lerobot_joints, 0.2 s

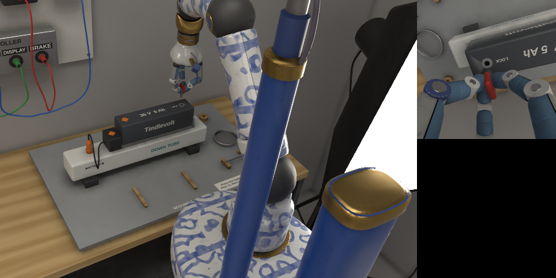R joints -13 28 -28 90 14 65 -65, 542 -56 1066, -1 0 -100, 67 74 0, 1, tips 0 -7 144, 10 7 145, -6 0 145. Torso joints 581. Base. Camera -475 548 1797, 65 -46 -61, -50 -86 11
{"j1.pos": -13.5, "j2.pos": 28.3, "j3.pos": -27.6, "j4.pos": 90.4, "j5.pos": 13.9, "j6.pos": 65.1, "j7.pos": -65.2, "grip.pos": 0, "thumb_x.pos": 0.0, "thumb_y.pos": -6.8, "thumb_z.pos": 143.9, "index_x.pos": 9.7, "index_y.pos": 7.2, "index_z.pos": 145.2, "middle_x.pos": -6.1, "middle_y.pos": 0.3, "middle_z.pos": 145.2, "t1.pos": 581.4, "forward.pos": 0.0, "left.pos": 0.0, "turn_left.pos": 0.0}

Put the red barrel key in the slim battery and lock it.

{"j1.pos": -13.9, "j2.pos": 28.3, "j3.pos": -27.9, "j4.pos": 91.2, "j5.pos": 13.8, "j6.pos": 64.0, "j7.pos": -64.1, "grip.pos": 26, "thumb_x.pos": 0.0, "thumb_y.pos": 18.7, "thumb_z.pos": 125.5, "index_x.pos": -23.5, "index_y.pos": -14.6, "index_z.pos": 113.6, "middle_x.pos": 28.0, "middle_y.pos": -16.6, "middle_z.pos": 111.1, "t1.pos": 581.4, "forward.pos": 0.1, "left.pos": 0.0, "turn_left.pos": 0.0}
